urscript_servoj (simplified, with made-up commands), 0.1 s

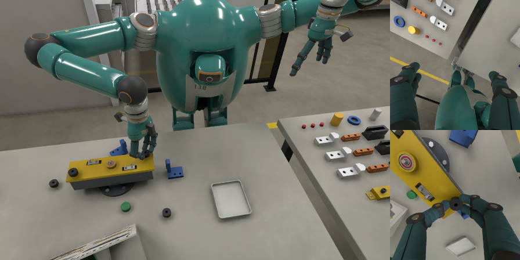R joints 82 81 -67 119 -85 85 92, 400 -275 955, 0 0 -100, -82 58 0, 16, tips 0 -17 145, 12 16 146, -12 17 146. L joints 109 95 -61 128 -55 102 -2, 300 270 1152, 1 0 -100, 42 -91 1, 126, tips 0 75 145, 12 -74 147, -12 -74 147. Torso joints 471. Base. Camera 919 -227 1548, -70 15 -70, 19 98 2
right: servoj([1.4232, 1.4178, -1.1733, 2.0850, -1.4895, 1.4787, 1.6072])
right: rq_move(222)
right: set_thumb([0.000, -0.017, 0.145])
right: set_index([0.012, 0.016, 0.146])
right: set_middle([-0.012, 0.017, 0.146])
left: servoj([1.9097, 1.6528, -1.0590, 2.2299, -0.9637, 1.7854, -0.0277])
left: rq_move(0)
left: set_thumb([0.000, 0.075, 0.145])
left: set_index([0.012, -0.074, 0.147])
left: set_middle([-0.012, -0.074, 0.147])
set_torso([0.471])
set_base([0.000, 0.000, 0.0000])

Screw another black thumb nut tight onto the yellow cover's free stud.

right: servoj([1.4444, 1.4202, -1.2013, 2.0878, -1.4840, 1.4653, 2.0898])
right: rq_move(252)
right: set_thumb([0.000, -0.005, 0.140])
right: set_index([0.012, 0.012, 0.145])
right: set_middle([-0.012, 0.006, 0.143])
left: servoj([1.9087, 1.6545, -1.0594, 2.2298, -0.9642, 1.7848, -0.0297])
set_base([0.000, 0.000, 0.0001])
